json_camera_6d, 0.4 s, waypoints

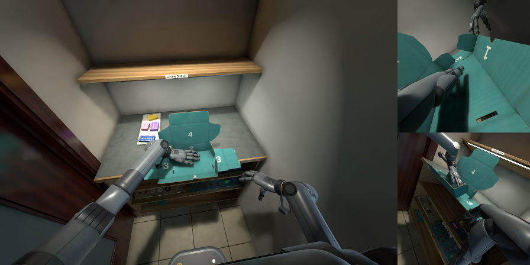R 261 275 659, -21 63 75, -60 -69 41, 96, tips 17 -13 122, 29 106 123, 6 107 125, -18 107 121. L -95 195 795, 13 71 69, -95 30 -12, 28, tips 58 -103 74, 33 -143 96, 6 -153 101, -22 -145 95. Base. Camera 1525, 0 -72 -70
{"right": {"position": [0.261, 0.275, 0.659], "rotation": [-0.770, 0.368, -0.521, -0.603, -0.685, 0.408], "gripper": 0.096, "thumb": [0.017, -0.013, 0.122], "index": [0.029, 0.106, 0.123], "middle": [0.006, 0.107, 0.125], "ring": [-0.018, 0.107, 0.121]}, "left": {"position": [-0.095, 0.195, 0.795], "rotation": [0.292, 0.636, -0.714, -0.947, 0.295, -0.124], "gripper": 0.028, "thumb": [0.058, -0.103, 0.074], "index": [0.033, -0.143, 0.096], "middle": [0.006, -0.153, 0.101], "ring": [-0.022, -0.145, 0.095]}, "base": [0.000, 0.000, 0.000]}

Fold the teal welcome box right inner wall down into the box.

{"right": {"position": [0.231, 0.283, 0.694], "rotation": [-0.795, 0.048, -0.604, -0.264, -0.925, 0.274], "gripper": 0.096, "thumb": [0.017, -0.013, 0.122], "index": [0.029, 0.106, 0.124], "middle": [0.006, 0.108, 0.124], "ring": [-0.018, 0.107, 0.121]}, "left": {"position": [-0.098, 0.209, 0.802], "rotation": [0.264, 0.612, -0.746, -0.959, 0.247, -0.137], "gripper": 0.013, "thumb": [0.058, -0.103, 0.074], "index": [0.033, -0.142, 0.097], "middle": [0.006, -0.137, 0.116], "ring": [-0.022, -0.144, 0.097]}, "base": [0.000, 0.000, -0.001]}
